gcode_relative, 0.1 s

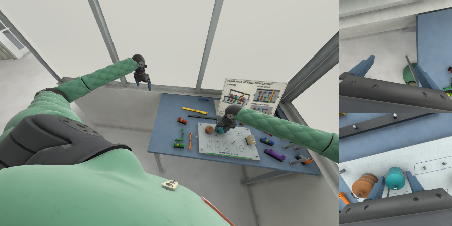R 665 -70 38, 0 0 -100, 38 -92 0, 57. L 658 589 170, 0 0 -100, 0 -100 0, 110. Base. Camera 129 43 753, 54 31 -78, 50 -86 0

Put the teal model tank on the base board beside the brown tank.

T1 G91 G1 X0.0 Y0.0 Z0.0 A0.0 B0.0 C0.0 S53.9
